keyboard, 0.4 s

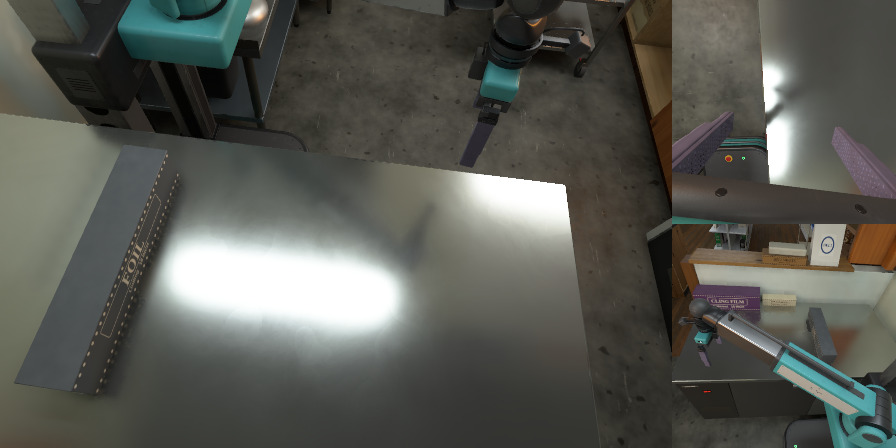R 264 585 491, 3 100 -1, -31 0 -95, 128. Camera 778, 2 89 45, 100 -2 0

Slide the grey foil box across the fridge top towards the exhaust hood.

> a90 f10 s28 k1 e11 l1
